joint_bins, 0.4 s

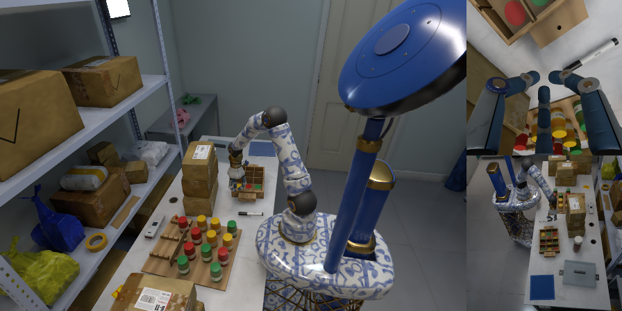R joints 49 29 11 115 -7 37 -155, 380 -264 130, 1 1 -100, -52 85 1, 15, tips 0 -16 147, 13 8 146, -13 7 146. Torso joints 539. Base. Camera 145 749 1041, 20 -81 -56, -98 -21 -3

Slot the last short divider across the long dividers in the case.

99 114 144 153 119 118 139 27 128 128 128 128 128 128 128 128 128 128 128 128 128
